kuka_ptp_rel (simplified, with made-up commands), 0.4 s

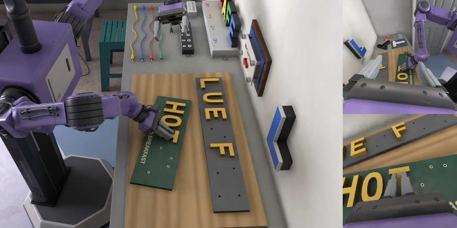R joints 116 10 48 116 25 77 104, 522 -30 42, 75 -3 -66, -3 -100 0, 13. L joints 141 69 49 101 15 -73 107, 492 185 346, 8 -95 -31, -95 2 -31, 94. Torso joints 673. Camera 659 -855 1063, -10 67 -73, 99 16 1

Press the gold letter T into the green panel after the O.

R: PTP_REL {A1 2.68, A2 0.61, A3 1.01, A4 2.09, A5 1.19, A6 1.35, A7 -1.02}
R: GRIP(0.0)
L: PTP_REL {A1 0.69, A2 0.62, A3 -0.05, A4 0.82, A5 -0.54, A6 0.23, A7 0.46}
